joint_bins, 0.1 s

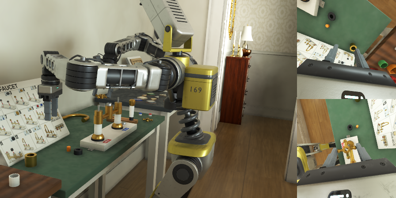R joints 111 19 -98 111 -71 57 -1, 343 72 234, 0 42 -91, 100 0 0, 59. L joints 97 65 -93 105 -86 93 -125, 425 312 181, 0 0 -100, -25 97 0, 51. Torso joints 403. Base. Camera -290 1269 502, 32 -92 -20, -94 -34 6

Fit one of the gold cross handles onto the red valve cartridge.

128 128 128 128 128 128 128 114 128 128 128 128 128 128 128 119 128 128 128 128
